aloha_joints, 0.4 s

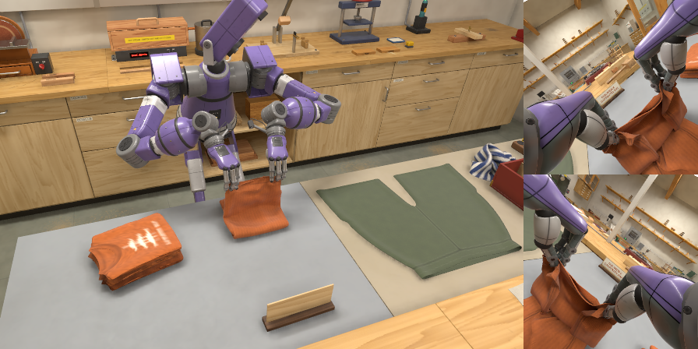R joints 88 34 -50 120 32 -87 48, 563 -65 957, 24 6 -97, 94 23 25, 0, tips 15 39 125, 22 53 126, 4 51 126, -12 47 122. L joints 102 43 -67 121 38 -78 60, 561 75 957, 24 -6 -97, -95 21 -25, 0, tips 16 -38 125, 22 -52 126, 3 -47 125, -13 -47 122. Torso joints 360. Base. Camera 1527 -324 1721, -76 28 -58, 33 94 2
[1.773, 0.744, -1.177, 2.108, 0.656, -1.369, 1.051, 0.00, 0.016, -0.038, 0.125, 0.022, -0.052, 0.126, 0.003, -0.047, 0.125, -0.013, -0.047, 0.122, 1.533, 0.598, -0.881, 2.092, 0.556, -1.510, 0.840, 0.00, 0.015, 0.039, 0.125, 0.022, 0.053, 0.126, 0.004, 0.051, 0.126, -0.012, 0.047, 0.122, 0.360, 0.000, 0.000, 0.000]

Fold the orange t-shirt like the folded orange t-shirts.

[1.832, 0.706, -1.168, 1.986, 0.703, -1.328, 0.985, 0.00, 0.022, -0.083, 0.097, 0.018, -0.022, 0.110, 0.006, -0.034, 0.117, -0.013, -0.047, 0.122, 1.600, 0.554, -0.860, 1.964, 0.596, -1.480, 0.772, 0.00, 0.021, 0.084, 0.098, 0.018, 0.022, 0.110, 0.005, 0.037, 0.118, -0.012, 0.047, 0.122, 0.362, 0.000, 0.000, 0.000]
